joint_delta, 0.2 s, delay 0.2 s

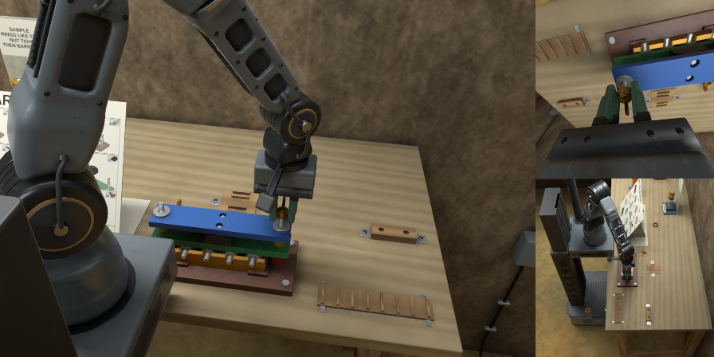R joints 53 16 130 0 35 -53, 265 -271 995, 0 0 -100, 0 100 0, 21. Torso joints 584. Base. Camera -349 -308 1522, 80 8 -60, 13 -99 3

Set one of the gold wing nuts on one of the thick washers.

R500512502500486500491 B500500500
